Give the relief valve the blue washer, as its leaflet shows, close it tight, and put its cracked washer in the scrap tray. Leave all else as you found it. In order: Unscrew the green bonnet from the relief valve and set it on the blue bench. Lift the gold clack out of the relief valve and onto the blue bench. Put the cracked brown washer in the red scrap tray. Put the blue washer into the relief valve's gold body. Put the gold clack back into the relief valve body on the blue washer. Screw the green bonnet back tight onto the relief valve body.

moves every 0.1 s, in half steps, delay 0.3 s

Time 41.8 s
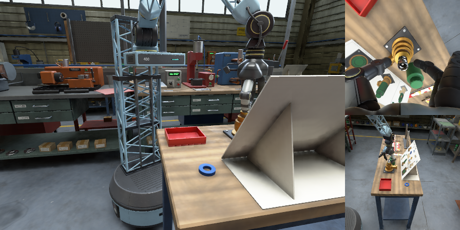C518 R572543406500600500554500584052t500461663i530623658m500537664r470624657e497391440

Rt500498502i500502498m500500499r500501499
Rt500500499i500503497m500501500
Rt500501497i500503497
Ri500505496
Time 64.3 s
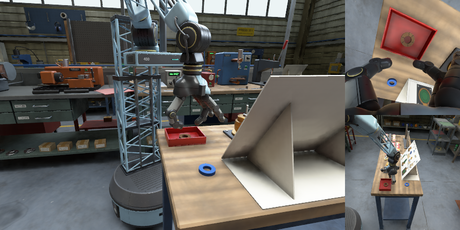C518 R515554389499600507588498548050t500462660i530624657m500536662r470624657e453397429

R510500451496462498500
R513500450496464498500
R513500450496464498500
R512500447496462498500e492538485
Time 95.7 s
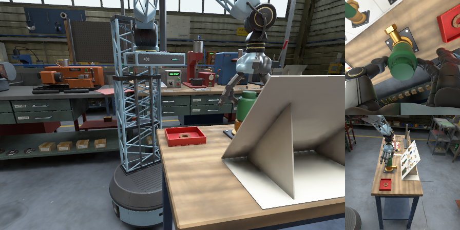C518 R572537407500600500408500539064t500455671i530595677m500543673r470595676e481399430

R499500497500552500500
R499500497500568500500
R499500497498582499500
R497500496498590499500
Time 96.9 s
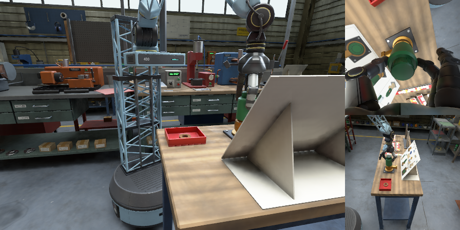C518 R572537406500600500538500592064t500455671i530595677m500543673r470595676e496387442

R498500499500600500500
R498500499500602500500
R500500500500604500500
R501500498500604500500t500521495m500467489
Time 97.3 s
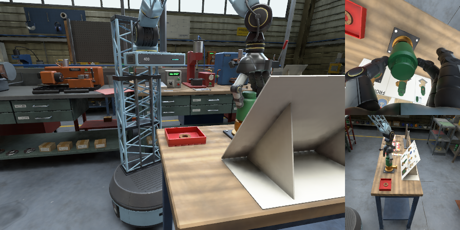C518 R572537406501600500591500541064t500456671i530595677m500543673r470595676e503384448

R501500498500604500500
R499500497500604500500
R498500499500602500500
R498500499500602500500
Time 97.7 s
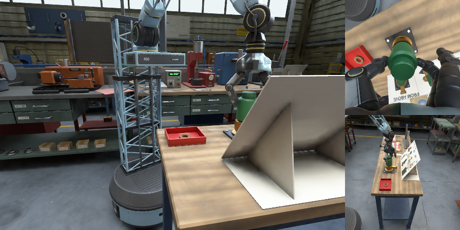C518 R571537406500600500593500464064t500455671i530595677m500543673r470595676e512381456

R500500500500604500500
R500500500500604500500
R500500500498604499500
R499500497498604499500
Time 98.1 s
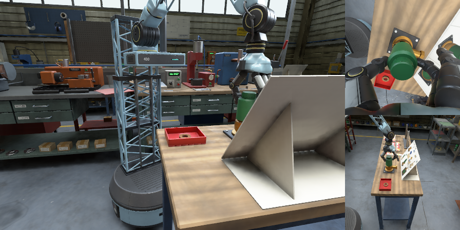C518 R571537406500600500540500408064t500455671i530595677m500542673r470595676e521381463

R499500497500604500500
R501500498500604500500
R501500498500602500500
R501500498500600500500
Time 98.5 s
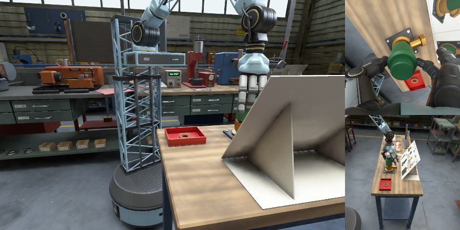C518 R571538406500600500462500407064t500455671i530595677m500542673r470595676e529381471

R501500498500600500500
R499500497499600502500
R499500497499598502500
R499500497500596500500
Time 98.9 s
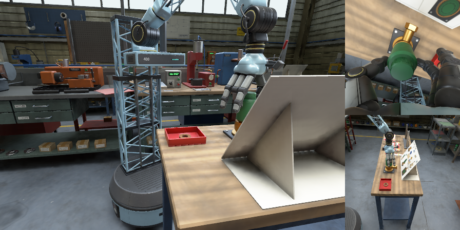C518 R571538406501600500408501461064t500455671i530595677m500542673r470595676e538383478

R499502497500596500500
R499502497502594501500
R499502497502594501500
R499502497500590500500
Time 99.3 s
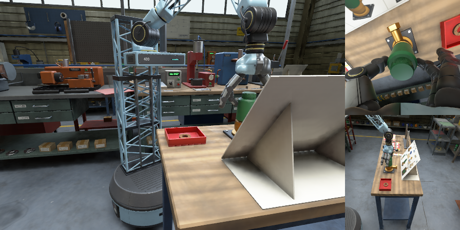C518 R571538406501600500406501534064t500455671i530595677m500542673r470595676e546387485

R499502497500580500500
R497502496502564501500
R497502496502544501500
R496502498500524500500
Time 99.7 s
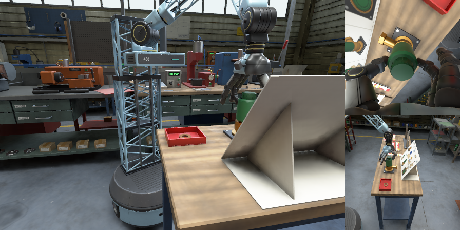C518 R571538406501600500450501587064t500455671i530595677m500543673r470595676e553392492

hold
hold
R500498500500500500500
hold
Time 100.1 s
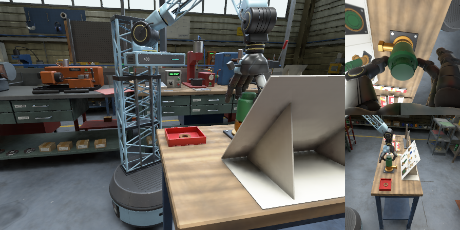C518 R571538406501600499477501597064t500456671i530595677m500543673r470595676e556395495

hold
hold
R500498500500500500500
hold
hold
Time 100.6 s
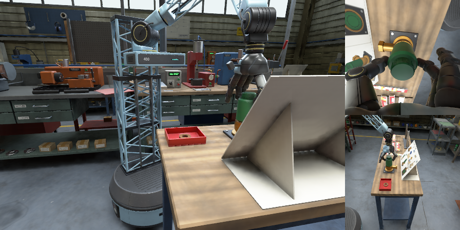C518 R571538406501600499478501597064t500456671i530595677m500543673r470595676e556395495

hold
Rt500520494m500469490
R498502499500502500500t500510498m500484497e507508504
R498502499501504503500t500500501m500500501e515518510
R498502499501500503500t500499501e515518510
R497504501500492500500t500499502m500500502e510512507
R499504502500472500500t500499503m500500503e499500497
R499502502500452500500t500499504m500500504
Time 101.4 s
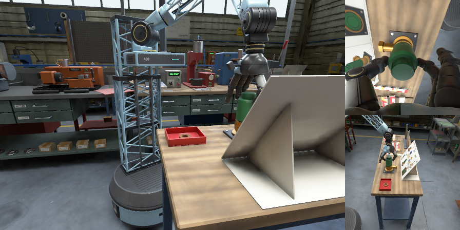C518 R571538406500600500479500598066t500455671i530595677m500544673r470595676e558397496

R500500500500430500500t500495504i500504498m500504503r500504498
R498500499500416500500t500494503i500517491m500504502r500515492
R500498500500410500500t500494501i500520488r500520489
R499498502500408500500t500498500i500520487m500502500r500519488
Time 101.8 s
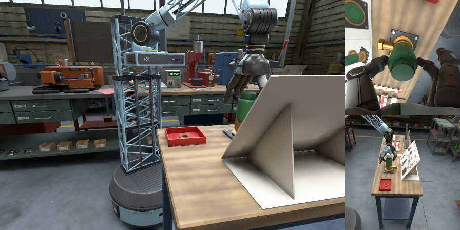C518 R571538406500600500460500592070t500453674i530595677m500546677r470595676e558397496

R500498500498406499500i500513490r500514490
R500498500500406500500t500501499i500509493r500510492e469478472
R500498500500406500500t500501499i500504496
R500500500500404500500r500503497
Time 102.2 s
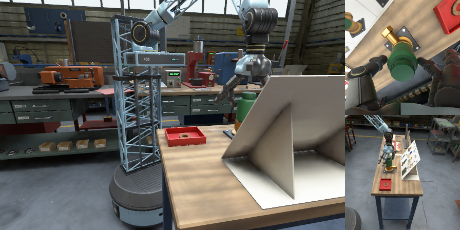C518 R571538406500600500412500547080t500447677i530615665m500550678r470614666e551391490

R498500499500402500500i500504496
R500498500501402498500i500503497
R500500500501402498500
R500498500500402500500
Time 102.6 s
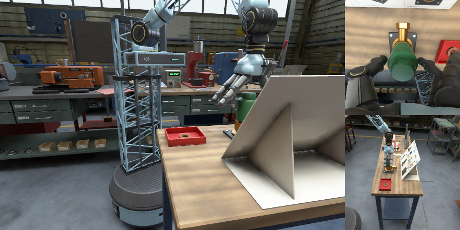C518 R571538406499600500403499476080t500447676i530621661m500551678r470624658e544387483

R500498500500400500500i500503497
R499500502500398500500
R498500499500396500500i500503497
R498498499500396500500i500503497
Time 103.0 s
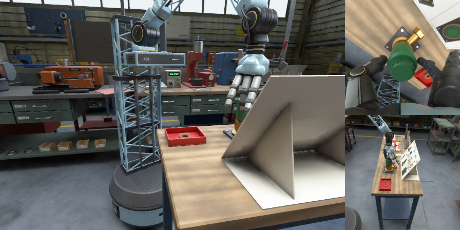C518 R571538406500600500446500416080t500447676i530619662m500551678r470624657e536383476

R500498500500398500500i500503497
R500500500500398500500
R500500500500398500500
R500500500500398500500
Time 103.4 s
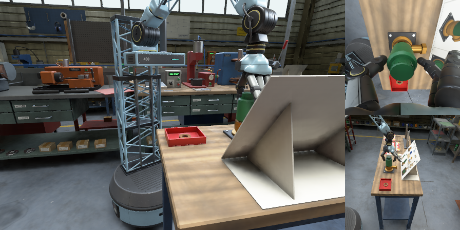C518 R571538406500600500522500402080t500447676i530617663m500551678r470624657e527381468

R500500500500398500500i500506495
R498500499500398500500
R498500499502398501500
R498500499502398501500i500505496
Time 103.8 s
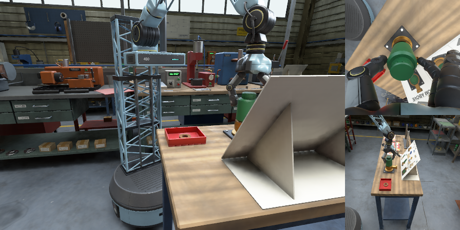C518 R572538406500600499584500447080t500447676i530616665m500551678r470624657e519381461

R500500500500398500500i500505496
R499500502500398500500i500505496
R499500502500398500500i500504496
R501500498500400500500
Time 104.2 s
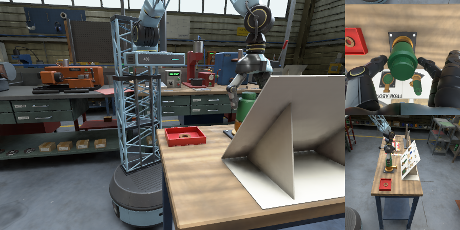C518 R572538406500600500598500522080t500447676i530619662m500551678r470624657e510382453

R501500498500402500500i500503497
R500500500500404500500
R499500502500404500500i500505496
R500500500500404500500
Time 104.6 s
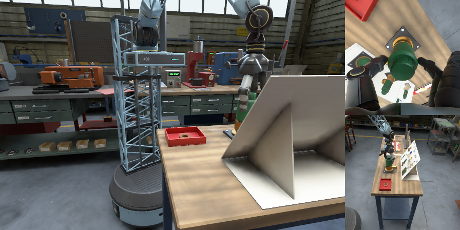C518 R572538406500600500554500584080t500447676i530622660m500551678r470624657e501385446

R500502500500406500500i500502498
R498502499500408500500
R500500500500408500500e461530470
R500500500500410500500
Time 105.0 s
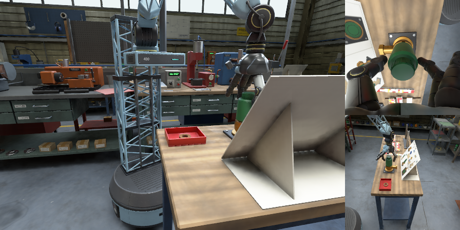C518 R572538406500600500483500598080t500447676i530625657m500551678r470624657e493389439

R500500500500418500500e467530473
R500500500500438500500
R500500500500460500500
R502500501500480500500
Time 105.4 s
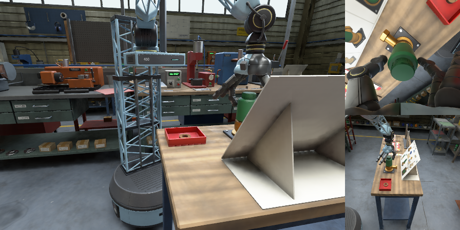C518 R572538406500600500423500564080t500447676i530625657m500551678r470624657e485396433

R500500500500494500500
hold
hold
R499500502500502500500t500501500m500499500
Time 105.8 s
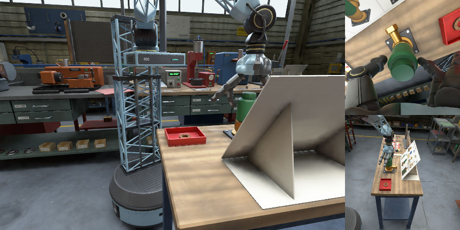C518 R572538406500600500406500534080t500447676i530625657m500551678r470624657e482399430

R501498503500504500500t500505499m500495499
R501498503500506500500t500508494m500492494
R501498503500512500500t500511488m500490489
R499500502500526500500t500506492m500496495
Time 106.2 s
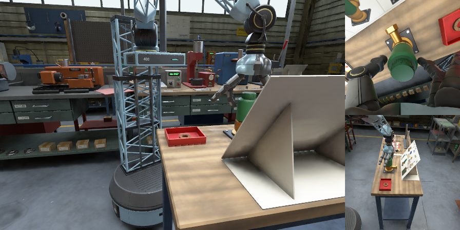C518 R572538406500600500406500534080t500448676i530625657m500551678r470624657e482399430

R499498502500542500500t500504502i500499501m500494502r500499501
R499498502500562500500t500511504i500494505m500482502r500495505
R500498500500580500500t500520501i500493506m500470496r500493506
R500502500500590500500t500522497i500492506m500468492r500492506
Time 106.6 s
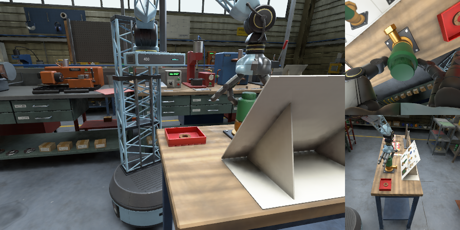C518 R572538407500600500410500544067t500454668i530625657m500544670r470624657e483398431

R500504500500594500500t500522494i500492506m500468489r500492506
R499504502500594500500i500492506r500492506
R499504502501594498500i500492505r500492505
R497504501501594498500i500492505r500492505
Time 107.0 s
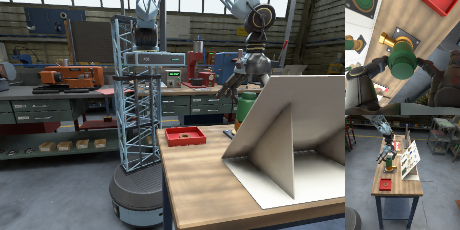C518 R572538407500600500448500585064t500455673i530618662m500543675r470617663e488392436

R497504501502596501500i500492505r500492505
R499502502502598501500i500492505m500468490r500492505
R499502502502598501500i500492505r500492504
R499502502503598499500
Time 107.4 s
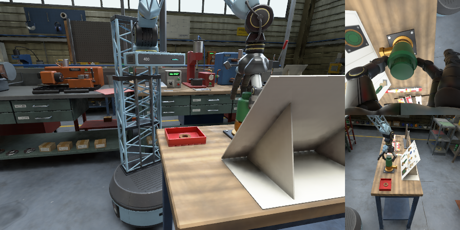C518 R572538406501600499517500598064t500455672i530608669m500542674r470607670e496387442

R499504502501600498500
R499502502500602500500i500499500r500496501
R499502502501602498500
R501504503501602498500
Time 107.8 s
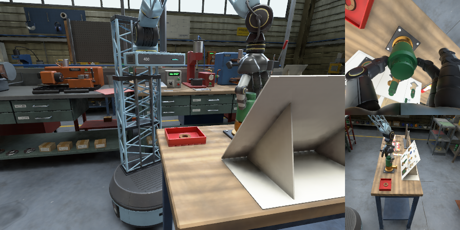C518 R572538406500600500580500560064t500455672i530599675m500542674r470598675e504384449

R501502503501602498500t500521495i500498501
R501502503501602498500
R501502503501604498500
R501502503501604498500
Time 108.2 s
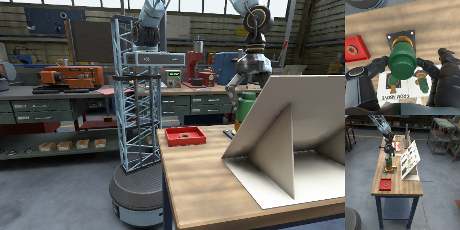C518 R571538406500600500599500487064t500455672i530598675m500543674r470594676e513381456

R501504503500602500500
R501504503500602500500
R501502503498602499500
R501504503498602499500
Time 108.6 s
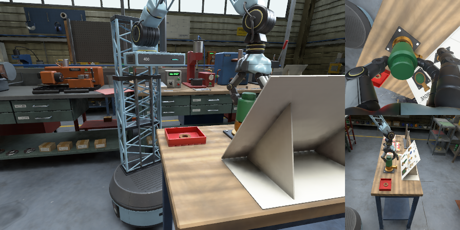C518 R571538406500600501560500420064t500455672i530596676m500543674r470594676e521381463

R501504503500604500500
R501504503500604500500
R502504501500602500500
R502504501500602500500
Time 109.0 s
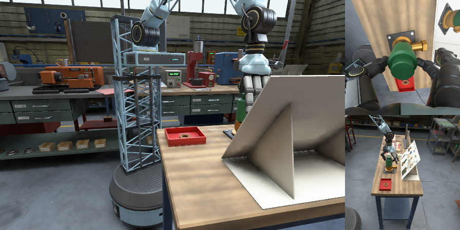C518 R571538406500600500487500401064t500455672i530596676m500543674r470594676e530382471

R502504501500600500500
R501504503501598503500
R501504503502598501500
R502504501500598500500
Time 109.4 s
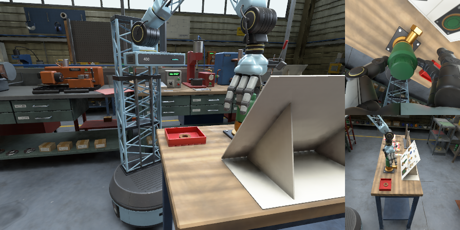C518 R571538406501600500420501440064t500455672i530596676m500543674r470594676e538384478

R499504502500596500500
R499504502502594501500
R499504502502594501500
R499504502502592501500
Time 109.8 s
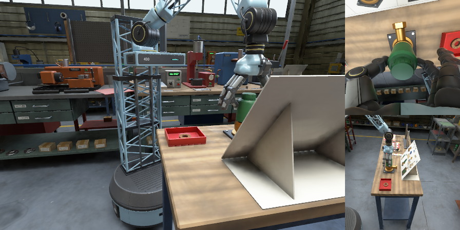C518 R571538406501600500401501511064t500455672i530596676m500543674r470594676e546388486

R499504502502588501500
R499504502502580501500
R499504502501564503500
R499504502499544502500
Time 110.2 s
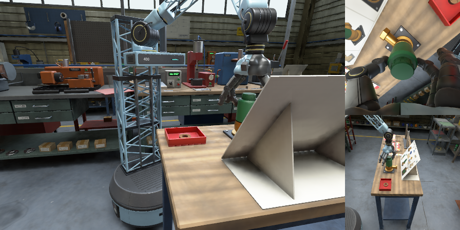C518 R571538406501600500432500573064t500455672i530596676m500542674r470594676e554393492

R498504504500524500500
R498504504502510501500
hold
R499504502502498501500
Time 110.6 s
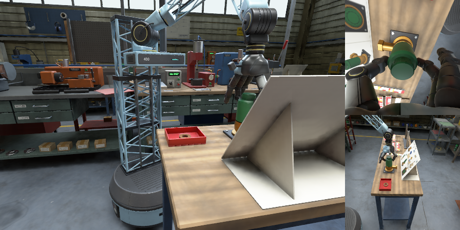C518 R571538406500600499475501597064t500455672i530596676m500543674r470594676e558397496

hold
R500500500500500500500
hold
hold
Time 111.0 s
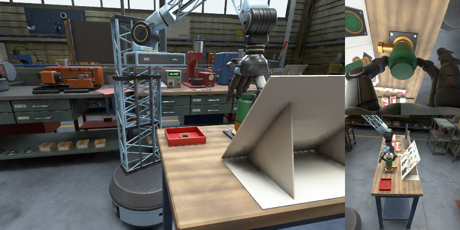C518 R571538406500600499480501598064t500455672i530596676m500542674r470594676e559397497

hold
R499502502502502501500t500513498m500480495
R499504502502504501500t500502500m500496500
R499504502502500501500t500500501m500500501
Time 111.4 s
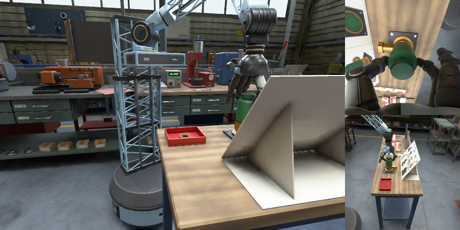C518 R571538406500600499480501598064t500455672i530596676m500543674r470594676e559397497

R497504501500490500500t500499502m500500502
R497504501500472500500t500500503m500500503
R499502502500452500500t500500503m500500503
R500500500501430498500t500497502i500504498m500504502r500504498
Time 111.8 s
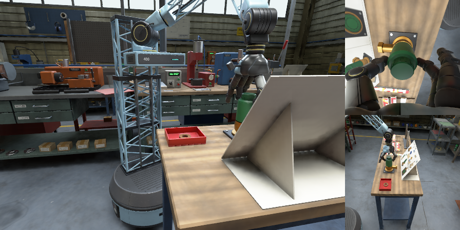C518 R571538406500600500480500598068t500453672i530596676m500544675r470594676e559398497

R500500500500416500500t500495502i500515492m500505501r500516492
R500498500500410500500i500517490r500520489
R500498500500406500500t500497500i500516490r500516490
R498498499500406500500i500513491r500513491
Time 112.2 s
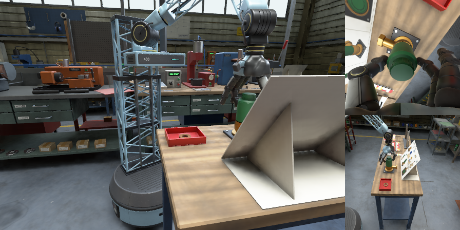C518 R571539406500600500442500581073t500451675i530598675m500547678r470596675e556395493

R498500499500406500500i500511491m500501500r500510493
R502498501500406500500i500506495r500508494
R502498501498404499500i500505496
R500498500499402497500i500505496
